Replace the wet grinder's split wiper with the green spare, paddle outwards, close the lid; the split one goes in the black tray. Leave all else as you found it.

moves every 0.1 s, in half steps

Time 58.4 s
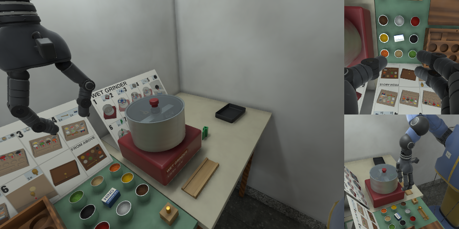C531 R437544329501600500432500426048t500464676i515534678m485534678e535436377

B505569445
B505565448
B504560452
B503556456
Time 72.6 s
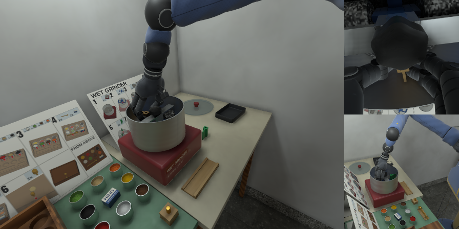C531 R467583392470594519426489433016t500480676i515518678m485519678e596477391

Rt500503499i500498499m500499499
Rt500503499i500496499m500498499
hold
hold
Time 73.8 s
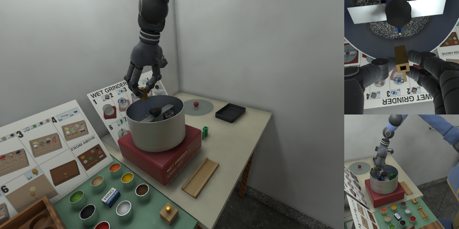C531 R468557392469593518427489433014t500481676i515517678m485518677e602463384

R554434526501496498500e561490486
R573478537501496498500e576514492
R590514549e591534497
R601536554500496500500e599550499
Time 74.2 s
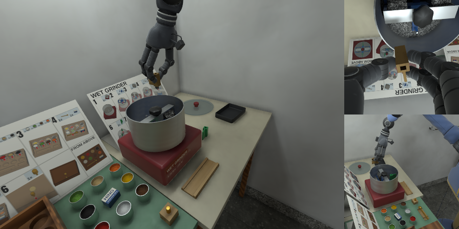C531 R481546399469593518429489431014t500481676i515517678m485518677e618464382

R603550553e599558499
R604558551501496498500e598564496
R600558550e594564492
R598560551501496498500e589564488
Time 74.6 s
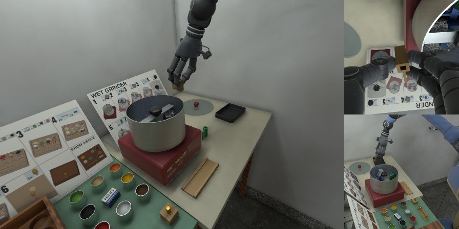C531 R506560413468593517431489428014t500481676i515517678m485518677e639477380

R598560551e586562484
R598562551501496498500e583562481
R600562552e578564478
R598562551501496498500e572560476
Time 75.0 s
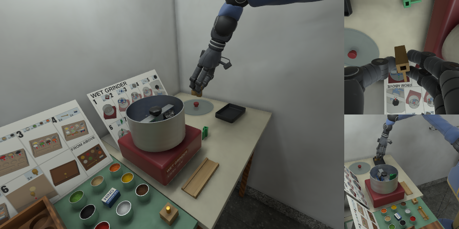C531 R525572423468593515433489426014t500481676i515517678m485518677e657490376

R600560552e572556471
R600560552503496499500e566556471
R599560549e560552470
R600562550501498498500e552552473
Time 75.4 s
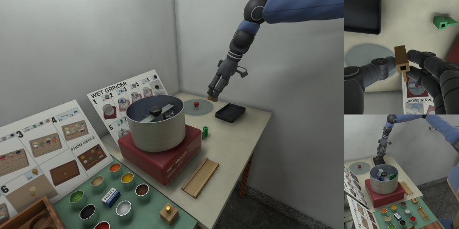C531 R549588436467593515436489424014t500481676i515517678m485518677e671501370

R599560549501498498500e547546473
R596560550501498498500e539540476
R591554546502498501500e532532477
R578546537502498501500e526528481
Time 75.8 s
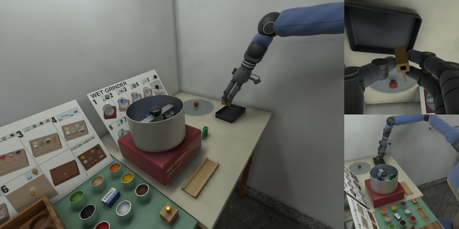C531 R567600446467593514437489423014t500481676i515517678m485518677e679509364

R554530527e516526490
R529516513e509520495
R512504503e503512499
R503496499501500498500
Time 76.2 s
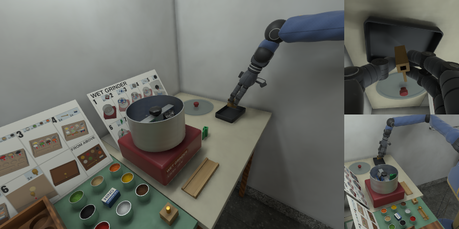C531 R578606451466593514438489422014t500481676i515517678m485518677e682513362

R499496497501500498500
hold
R499500497
R499514497498500499500
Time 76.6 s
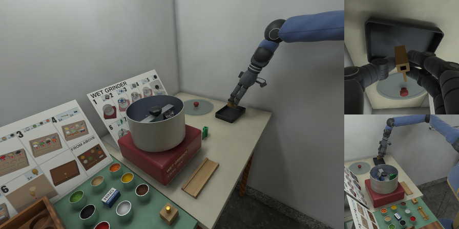C531 R578607451467593514438490422014t500481676i515517678m485518677e682513363

R498530499496500500500
R498540499
R498542499497500501500
R501534498
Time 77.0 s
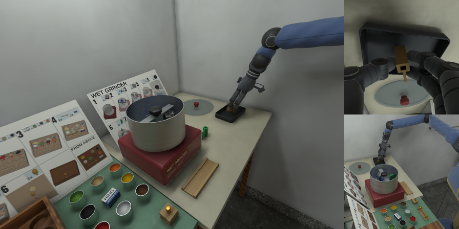C531 R577615452467594511438487423014t500481676i515517678m485518677e680515365

R501524498t500502499m500499500
R500510496500500500500t500501500i500499500
Rt500499500i500501500m500501500
R499498497t500497500i500502500m500503500
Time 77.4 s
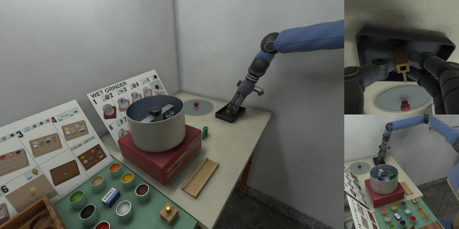C531 R577619451467594511438487423015t500480676i515518678m485518677e680515365

Rt500496500i500504500m500504500
Rt500495500i500505500m500505500
Rt500495500i500506500m500505500
hold
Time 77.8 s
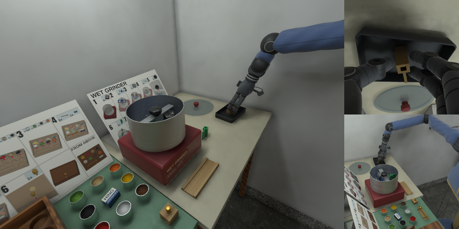C531 R577619452467594511438487423025t500475676i515523678m485523677e680515365

Ri500503500m500503500
hold
hold
hold
R499476497m500501501
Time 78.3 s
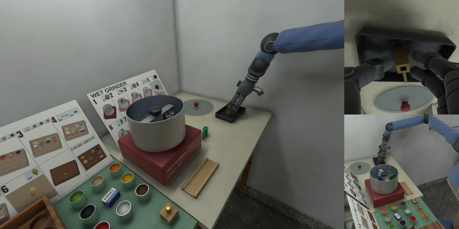C531 R577619452467594511438487423030t500473676i515526678m485526677e680515365

R498450495500498500500t500497501i500503500m500503501
R490418484500490500500e499476497
R477398472500476500500t500497500
R460390458501454498500
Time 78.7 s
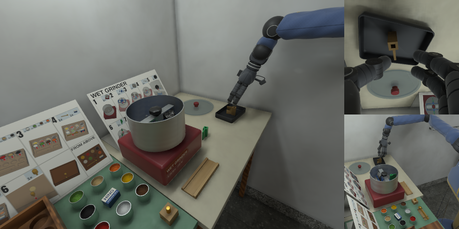C531 R574601448465594507448487416035t500470677i515528678m485528678e680511364

R447402443501434498500
R431426434500420500500e450450532
R422458430500412500500e435448541
R414494428500408500500e418452551
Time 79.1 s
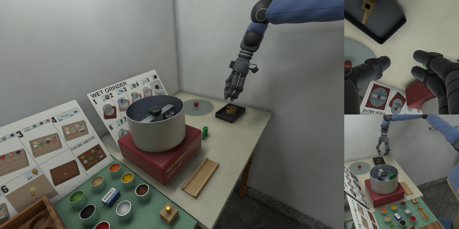C531 R560589434467594489505489401036t500470676i515529678m485528678e672502370

R410522427500410500500e405460556
R408542428500416500500e398468557
R408552428499424502500e394480555
R413554430499434502500e399486549
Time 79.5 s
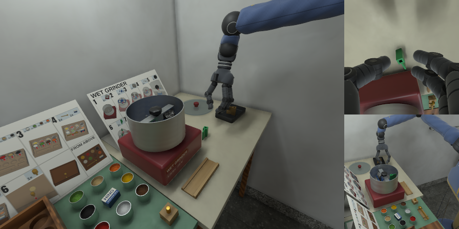C531 R541599418479594472561489421036t500470676i515529678m485528678e651494381

R421550436499446502500
R443534452499464502500
R464522468499480502500
R483508484
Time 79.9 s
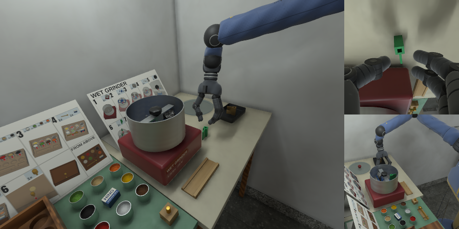C531 R531606410486593467577489437036t500470676i515529678m485528678e636493387

R494500493502498501500
hold
R499496497500500500500
hold
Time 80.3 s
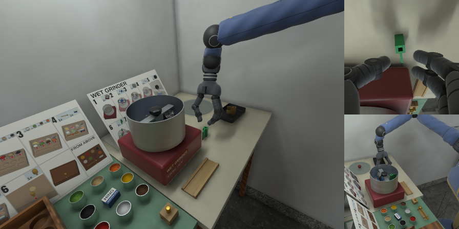C531 R530606409486593467578490438036t500470676i515529678m485528678e635493388

R499500497
R498512495
R496526494
R496534494500502500500
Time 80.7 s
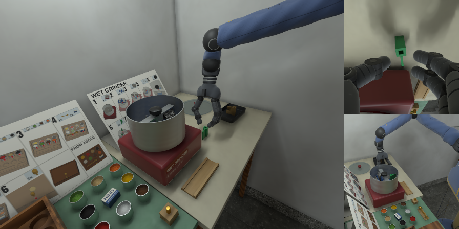C531 R530610409486593467578489438036t500470676i515529678m485528678e634495388

R498532495
R498528495
R500526496
R499524497e491510505
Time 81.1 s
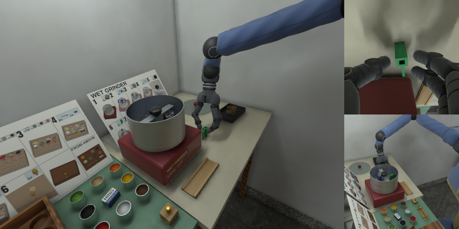C531 R529617408486593467577489438036t500470676i515529678m485528678e634498390

R499520497t500504500i500496500m500495500
R499512497t500511500i500488500m500487500
Rt500511500i500488500
Rt500501500i500499500m500499500
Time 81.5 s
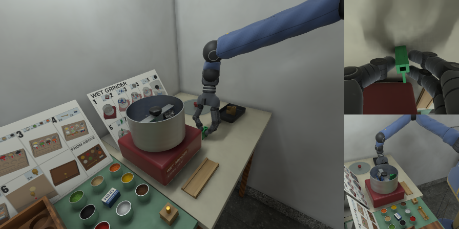C531 R529620408486593467577490437016t500479676i515519678m485518678e633499390

Rt500504499i500497499m500496499
R499496497t500506498i500495498m500495498
hold
hold
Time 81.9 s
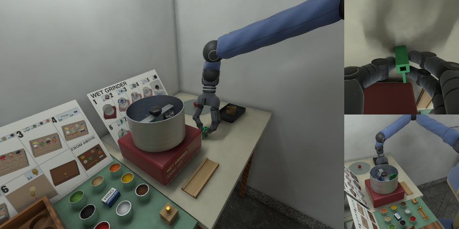C531 R529620408486593467577490437013t500481676i515518677m485516678e633499390

hold
hold
R499476497
R495452496500502500500
R485418493500514500500
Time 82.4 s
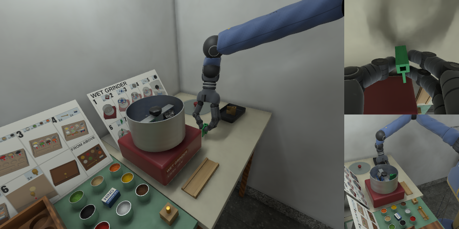C531 R529613408485593467576490436013t500481676i515518677m485516678e634498389

R475392491500526500500e520468485
R471376487501536498500e523464482
R467370485500544500500e524468480
R465370486500548500500e527470479
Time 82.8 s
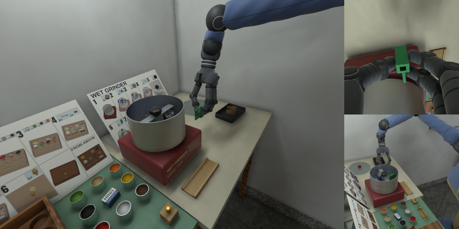C531 R522587406477594474554490417013t500481676i515518677m485516678e640490385

R466370487498550499500e522470481
R465368486498554499500e519470482
R459372484500558500500e509468484
R444384477500562500500e493466490
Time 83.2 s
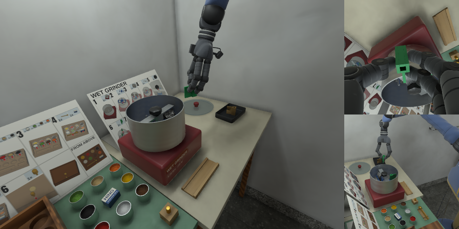C531 R514560404469594486515490402013t500481676i515518677m485516678e644483381

R425394473500568500500e470460498
R405424468500568500500e444458508
R388448462500566500500e419456514
R379478461499558502500e400462518
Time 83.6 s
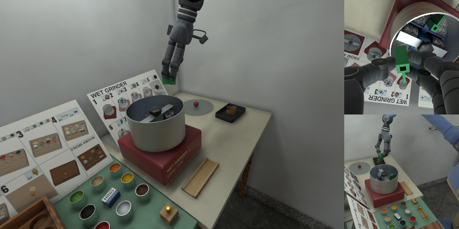C531 R492546398466594503467491406013t500481676i515518677m485516678e631472382

R378498460499552502500e388470520
R386524462499552502500e381482521
R401546466499552502500e388496520
R437564478501544503500
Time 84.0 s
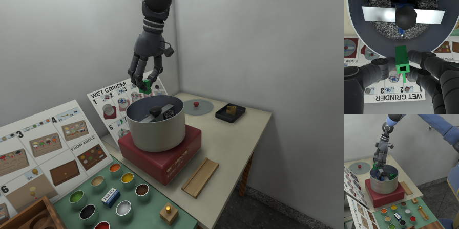C531 R471551392469594513437490423013t500481676i515518677m485516678e605466385

R472576490502532501500
R492574499500518500500
R495566502e488536517
R495550502e494530513
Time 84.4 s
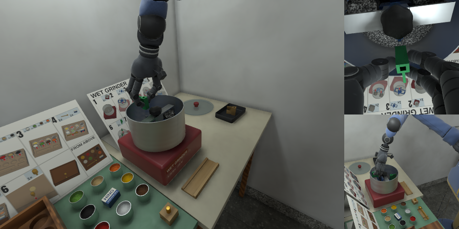C531 R467568392472594518426490434013t500481676i515518677m485516678e597472389

R494536499502500501500e498522510
R496518498
hold
hold
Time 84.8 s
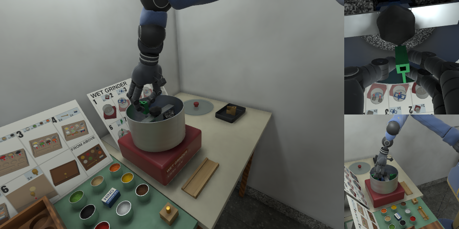C531 R466572392472594518426491434013t500481676i515518677m485516678e595474390

hold
R498502499499500502500
R500506500
R500508500
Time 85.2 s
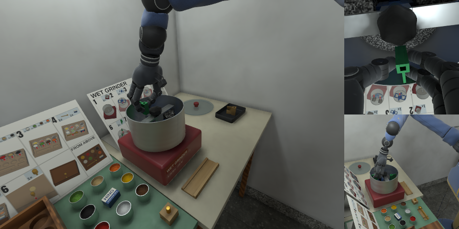C531 R467573392471594518426490434013t500481676i515518677m485516678e596475390

R499508497
R500510496
R500510496
R499508497
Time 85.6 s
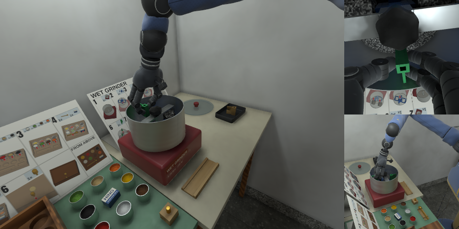C531 R466576392471594518426490434013t500481676i515518677m485516678e596477391

R499508497
R501510498
R501510498
R499508497
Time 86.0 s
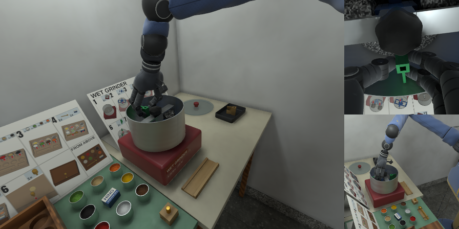C531 R467578393471594518426490434013t500481676i515518677m485516678e596478392

R500508496
R500508496
R499508497
R499510497
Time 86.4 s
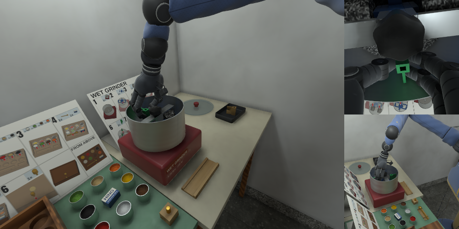C531 R466581392471594518426490434013t500481676i515518677m485516677e596480392

R499510497
R499508497
R499508497
R499508497
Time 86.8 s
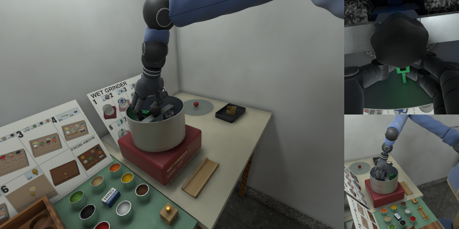C531 R466583392471594518426490434013t500481676i515518677m485516677e595481393

R499508497
R500506496
hold
R499496497
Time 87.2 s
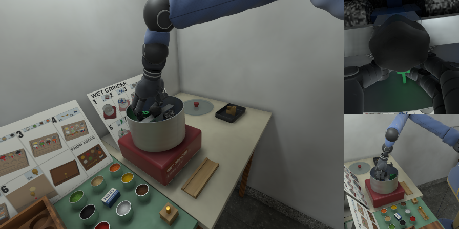C531 R466584392471594518426490434013t500481676i515518677m485516677e595482393

hold
R499498497
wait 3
Rt500502500i500498500m500499500
Rt500499500i500499500m500499500
Rt500498500i500501500m500502500
Rt500497500i500503500m500503500
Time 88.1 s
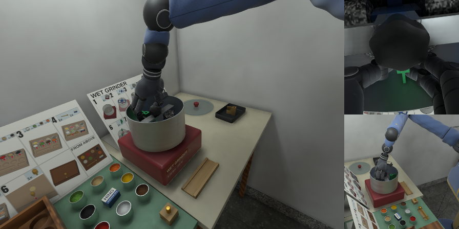C531 R466584392471594518426490434015t500480676i515518678m485516678e595482393

Rt500496500i500504500m500504500
Ri500504500m500504500
Rt500497500i500503500m500505500
Ri500502500
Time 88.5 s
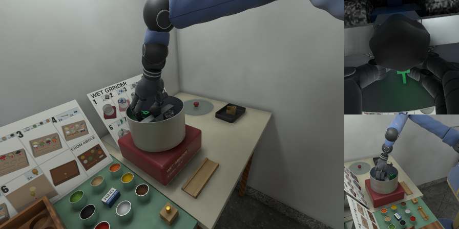C531 R466584392471594518426490434023t500476676i515523678m485521678e595482393

Ri500502500m500503500
hold
Rt500499500m500501500
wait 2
R499476497
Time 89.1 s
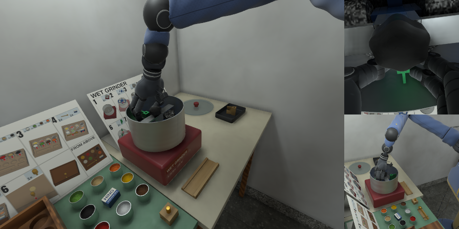C531 R466584392471594518426490434027t500474676i515525678m485524678e595482393

R499452497t500495500i500505500m500505500
R499416497t500490500i500510500m500511500
R503392499499500497500e510446478
R514390517496500494500
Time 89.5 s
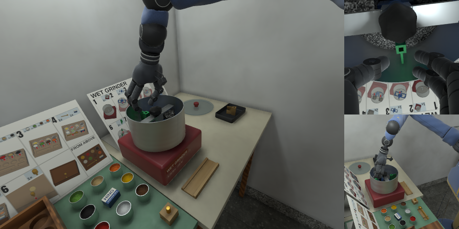C531 R467568393471594518426490434043t500466676i515532678m485532678e597474390

R529410542495500491500e522456479
R550446575495500491500e535456476
R566474598495500491500e539472482
R572500607495502491500e535502496
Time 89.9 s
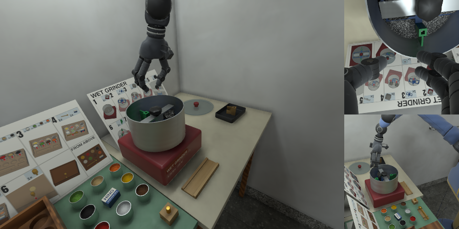C531 R475556405476596514426491434048t500464676i515534678m485535678e604465385

R570524606494502489500e524522506
R569542604494500489500e512528512
R566554598496500489500e507532514
R564562592498502490500e502536516
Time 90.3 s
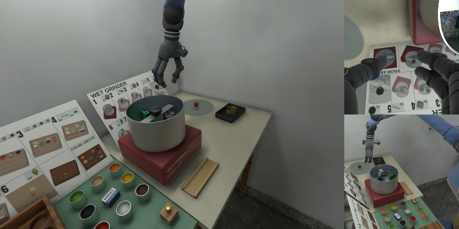C531 R492564430483598508425493434048t500464676i515534678m485535678e608470387

R563568590498502490500e493536516
R564572591496502489500
R561572589498500490500
R560572591498500490500
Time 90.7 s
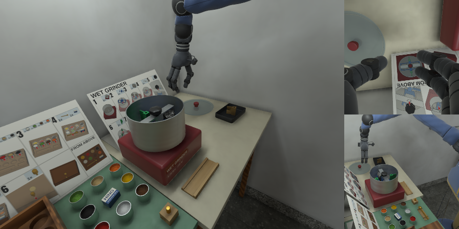C531 R506580450490599504424495435048t500464676i515534678m485535678e606478390

R560572591498502490500e463538518
R561572589498502490500
R560570586500500491500
R557564583499500493500
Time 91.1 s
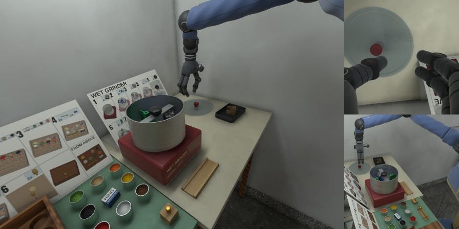C531 R519596470496600501424498435048t500464676i515534678m485535678e599486394

R552558574501500494500
R536542551502500495500
R520524529502500496500
R507508510
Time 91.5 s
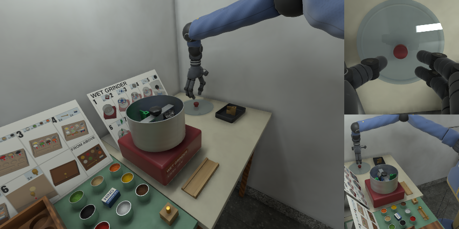C531 R528606483499600499424499435048t500464676i515534678m485535678e592493397

hold
R499496497
hold
R499500497
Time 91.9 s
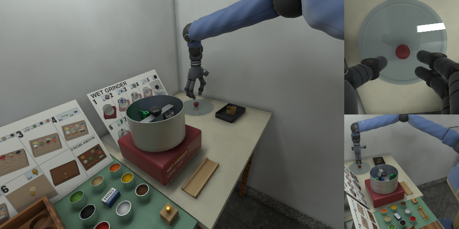C531 R528606483500600500424500435048t500464676i515534678m485535678e592494397

R500514496
R500528496502502501500
R500536496
R500536496
